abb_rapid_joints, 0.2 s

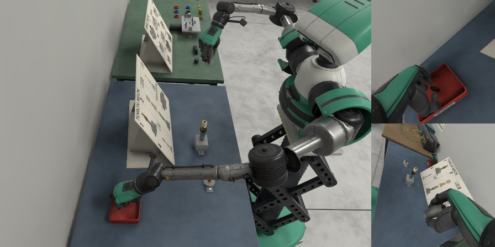R joints 77 96 -61 123 116 -66 -29, 375 -294 264, 1 1 -100, 58 81 1, 21, tips 16 29 124, 24 65 125, 6 64 125, -10 43 56, -22 42 51. L joints 89 35 -116 52 92 -30 21, 683 292 26, 0 0 -100, -100 7 0, 13, tips 17 -27 107, 18 -67 107, 6 -44 73, -10 -42 63, -22 -40 58. Torso joints 310. Base. Camera 570 862 973, -8 -72 -69, -100 3 8
T_ROB_R: MoveAbsJ [77.4,96.4,-60.9,123.0,116.0,-66.2,-28.8], vmax, fine, tool0;
T_ROB_R: g_MoveTo 20.7;
T_ROB_R: Set_thumb [15.6,28.7,124.1];
T_ROB_R: Set_index [24.1,64.8,125.1];
T_ROB_R: Set_middle [6.1,64.2,124.5];
T_ROB_R: Set_ring [-9.7,43.0,55.7];
T_ROB_R: Set_little [-22.1,42.0,51.0];
T_ROB_L: MoveAbsJ [89.2,34.6,-115.9,52.3,91.6,-30.1,21.0], vmax, fine, tool0;
T_ROB_L: g_MoveTo 13.1;
T_ROB_L: Set_thumb [17.2,-27.2,106.5];
T_ROB_L: Set_index [17.5,-66.8,107.5];
T_ROB_L: Set_middle [6.4,-43.8,72.5];
T_ROB_L: Set_ring [-10.1,-41.5,63.4];
T_ROB_L: Set_little [-21.7,-39.7,57.6];
Set_torso [309.8];
Set_base [0.0,0.0,0.0];

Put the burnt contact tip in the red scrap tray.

T_ROB_R: g_MoveTo 5.8;
T_ROB_R: Set_thumb [17.1,45.0,119.0];
T_ROB_R: Set_index [22.3,54.7,122.2];
T_ROB_R: Set_middle [6.0,56.5,121.6];
T_ROB_R: Set_ring [-9.8,42.4,55.9];
T_ROB_R: Set_little [-21.6,41.6,51.0];
T_ROB_L: MoveAbsJ [89.8,35.3,-115.3,53.0,92.1,-30.8,19.6], vmax, fine, tool0;
T_ROB_L: g_MoveTo 12.8;
T_ROB_L: Set_thumb [17.1,-27.3,106.5];
T_ROB_L: Set_index [17.5,-66.8,107.4];
T_ROB_L: Set_middle [6.4,-43.4,73.9];
T_ROB_L: Set_ring [-10.2,-40.9,65.0];
T_ROB_L: Set_little [-21.4,-39.4,58.8];
